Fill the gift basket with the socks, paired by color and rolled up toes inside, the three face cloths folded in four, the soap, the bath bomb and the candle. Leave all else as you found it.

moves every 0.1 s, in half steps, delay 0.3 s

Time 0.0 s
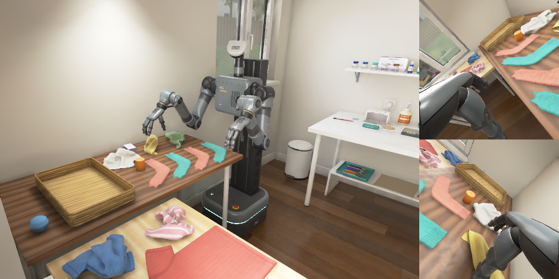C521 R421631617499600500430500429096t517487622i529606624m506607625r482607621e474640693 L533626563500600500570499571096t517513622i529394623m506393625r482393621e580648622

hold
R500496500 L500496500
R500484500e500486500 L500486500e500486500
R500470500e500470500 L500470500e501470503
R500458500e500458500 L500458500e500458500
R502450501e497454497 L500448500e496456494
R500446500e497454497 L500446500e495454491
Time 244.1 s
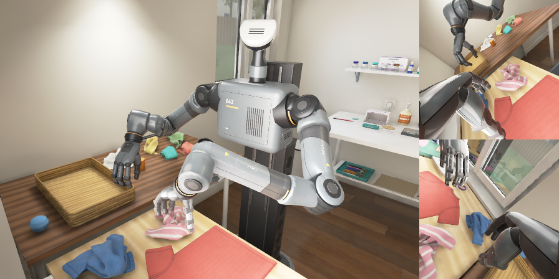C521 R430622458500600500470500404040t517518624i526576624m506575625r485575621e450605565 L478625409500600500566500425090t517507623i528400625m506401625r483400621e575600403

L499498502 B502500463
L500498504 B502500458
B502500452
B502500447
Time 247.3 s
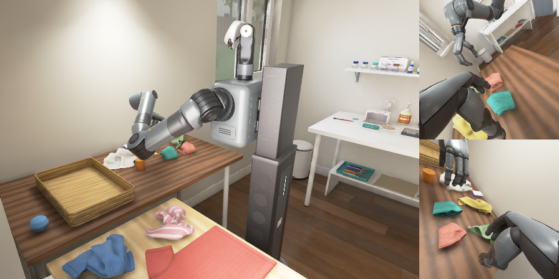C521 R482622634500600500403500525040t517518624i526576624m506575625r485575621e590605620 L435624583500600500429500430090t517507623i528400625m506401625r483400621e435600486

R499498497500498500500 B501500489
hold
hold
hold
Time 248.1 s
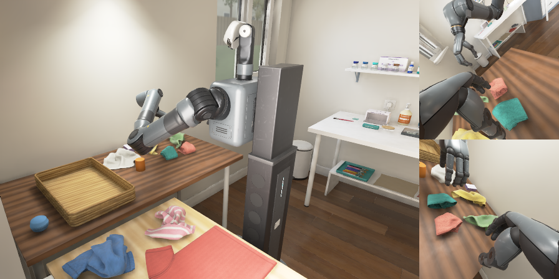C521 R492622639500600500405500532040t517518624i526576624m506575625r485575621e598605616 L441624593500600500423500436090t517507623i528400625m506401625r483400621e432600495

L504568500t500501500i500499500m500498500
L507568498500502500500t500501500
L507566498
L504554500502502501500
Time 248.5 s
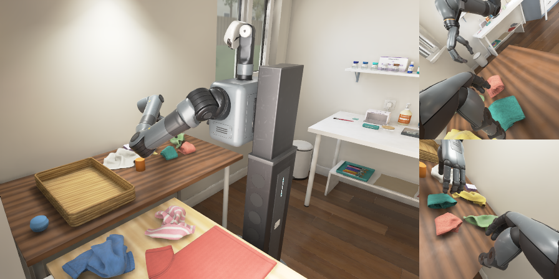C521 R492622639500600500405500532040t517518624i526576624m506575625r485575621e598605616 L442634593500600500422500437092t517508623i529399625m506399625r483399621e434603494

L502540501
L502534501
R502500501 L500534500
L500534500
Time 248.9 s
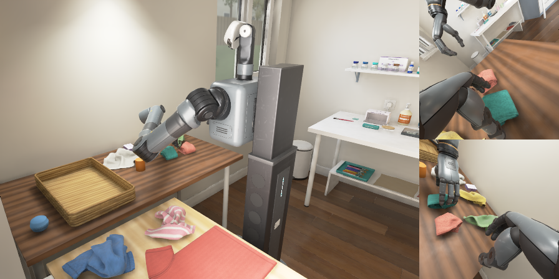C521 R492622639500600500405500532040t517518624i526576624m506575625r485575621e598605616 L443648592500600500422500438094t517508623i529398625m506398625r483398621e438607493

L500532500
L500520500
hold
hold
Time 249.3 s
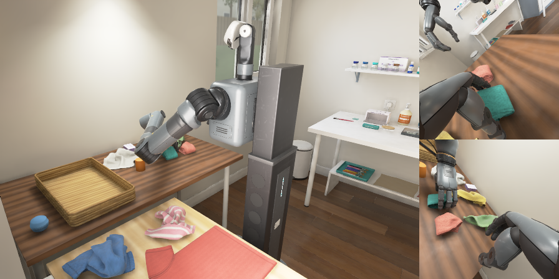C521 R492622639500600500405500532040t517518624i526576624m506575625r485575621e598605616 L443655592500600500421500438094t517508623i529398625m506398625r483398621e439609493

hold
hold
L498500499
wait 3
Lt500498500i500501500r500503500
Lt500494502i500503501r500505500
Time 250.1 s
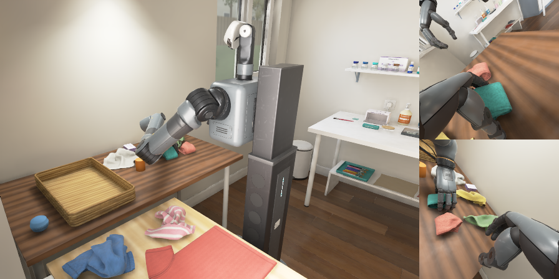C521 R492622639500600500405500532040t517518624i526576624m506575625r485575621e598605616 L443658592500600501421500438094t517508623i529398625m506398625r483399621e440609494

Lt500498500i500502500m500501499r500502500
Lt500498500i500501500m500500499r500503500
Lt500496501i500502500m500501500
Lt500498500i500503500m500504501
Lt500498500i500501500m500502500r500502500
Lt500497500i500501500m500502500
Lt500501500m500503500r500499500
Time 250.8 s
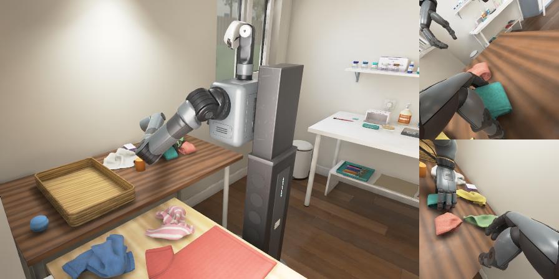C521 R492622639500600500405500532040t517518624i526576624m506575625r485575621e598605616 L443658592500600501421500438086t517503624i528402625m506399624r483404621e440609493

Lt500499500i500501500m500501500r500499500
Lt500502500m500502500
Lt500499500m500500499
Lt500497500i500501500m500501500r500503500
Lt500498499i500503499m500503500
Lt500499500i500501500m500502500
Lt500501499m500502500
Li500501500m500501500
hold
Lt500497500i500504500m500504500r500503500
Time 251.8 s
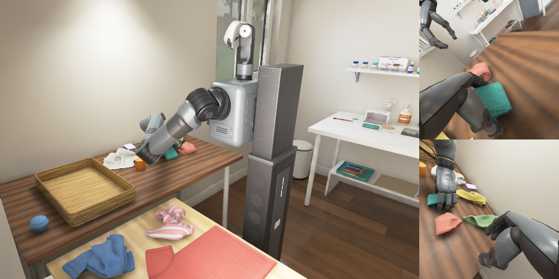C521 R492622639500600500405500532040t517518624i526576624m506575625r485575621e598605616 L443658592500600501421500438078t517500624i528405625m506406624r483407621e440609493

Lt500496500i500501500m500502500r500505500
Lt500493501i500502500m500502500r500505500
Lt500498500i500501500r500502500
Lt500495500i500503500m500502500r500503500
Lt500499500i500503500m500504500r500501500
Lt500497500i500502500m500502500r500503500
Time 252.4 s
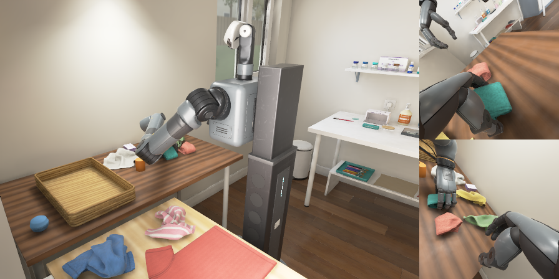C521 R492622639500600500405500532040t517518624i526576624m506575625r485575621e598605616 L443658592500600501421500438070t517495624i528409625m506408624r484411621e440609493

Lt500501500i500501500m500502500r500499500
Lt500499500r500504500
Lt500496500i500503500m500502500
Lt500499500i500502500m500502500r500502500
Lt500499500i500501500m500501500r500502500
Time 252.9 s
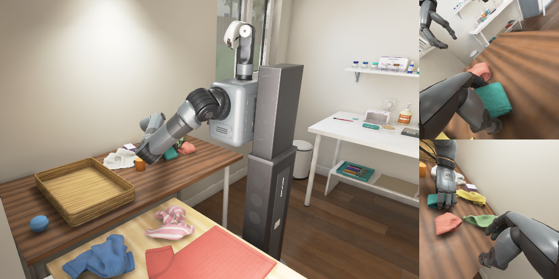C521 R492622639500600500405500532040t517518624i526576624m506575625r485575621e598605616 L443658592500600501421500438065t517493624i527412625m506411624r484413621e440609493

Lt500495500i500502500m500502500r500503500
hold
Li500503500m500502500
Lt500496500i500503500m500503500r500502500
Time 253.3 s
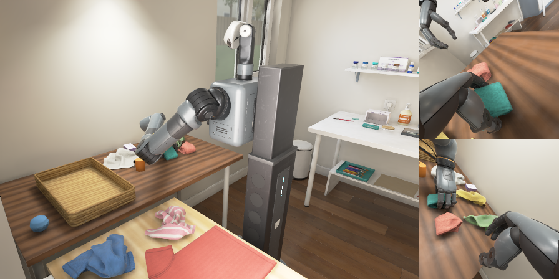C521 R492622639500600500405500532040t517518624i526576624m506575625r485575621e598605616 L443658592500600501421500438061t517491624i527414625m506413624r484417621e440609493

Li500503500m500503500r500503500
Lt500497500i500503500m500503500
Lt500497500i500503500m500503500r500503500
Lt500497500i500503500m500503500r500503500
Lt500496500i500503500m500503500r500503500
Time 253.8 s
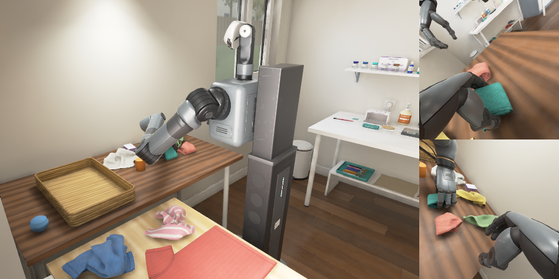C521 R492622639500600500405500532040t517518624i526576624m506575625r485575621e598605616 L443658592500600501421500438051t517484624i527418625m506417625r485421621e440609493

Li500503500m500503500r500503500
Lm500503500r500503500
Lt499501500r500503500
L501494498m500502500r500503500
L501486498t500501500m500502500r500503500
L500482500
L500480500t500499500i500501500
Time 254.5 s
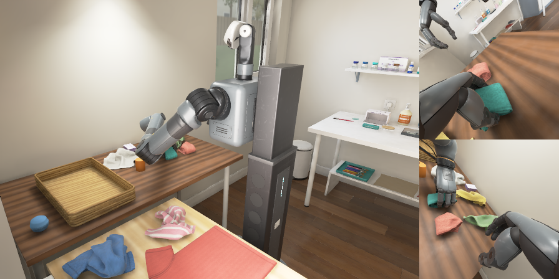C521 R492622639500600500405500532040t517518624i526576624m506575625r485575621e598605616 L443658592500600501421500438042t517480624i526423625m506422625r485426621e440609493

L500480500497500501500
L500480500
L500478500m500501500
L500478500r500501500
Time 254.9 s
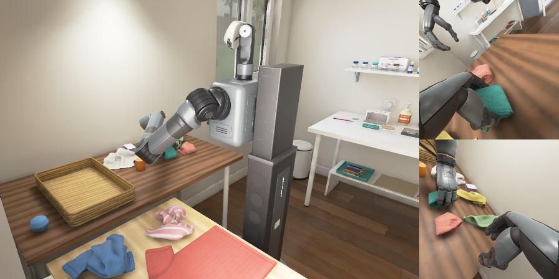C521 R492622639500600500405500532040t517518624i526576624m506575625r485575621e598605616 L443655592500600501421500438042t517482624i526423625m506423625r485429621e439608493

L500484500t500499500
Li500501500
hold
hold
